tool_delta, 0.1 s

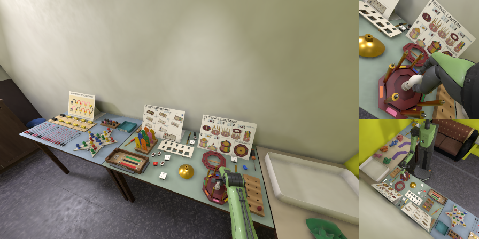R 248 720 381, 0 100 0, 23 0 97, 16, tips 15 24 124, 15 66 125, 7 45 63, -10 42 56. Base. Camera 1609, 0 58 82, 100 0 0

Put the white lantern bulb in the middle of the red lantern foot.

R498502507500500501485t501515497i502487496m500500500r500499500 B500500500
